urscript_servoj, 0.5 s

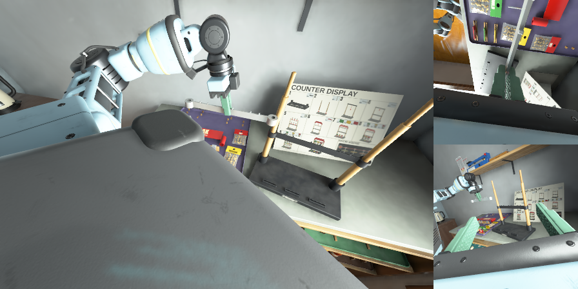R joints -4 46 29 109 146 -69 106, 362 -366 293, 40 90 18, 91 -40 -1, 101. L joints 100 77 -72 117 101 -93 -18, 386 362 278, 11 -17 -98, 86 51 1, 5. Torso joints 501. Base. Head 50 47. Camera 87 61 575, 43 52 -74, 77 -64 0
servoj([-0.0724, 0.8115, 0.5116, 1.9028, 2.5485, -1.2021, 1.8507]) # right
rq_move(21) # right
servoj([1.7508, 1.3471, -1.2607, 2.0467, 1.7607, -1.6298, -0.3152]) # left
rq_move(244) # left
set_torso([0.501])
set_base([0.000, 0.000, 0.0000])
set_head([0.8737, 0.8274])

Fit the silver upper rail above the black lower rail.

servoj([-0.0732, 0.8109, 0.5104, 1.9012, 2.5477, -1.2026, 1.8497]) # right
servoj([1.8846, 1.0103, -1.1970, 1.9606, 1.8263, -1.7653, -0.0635]) # left
rq_move(254) # left
set_base([0.000, 0.000, 0.0001])
set_head([0.8716, 0.8271])
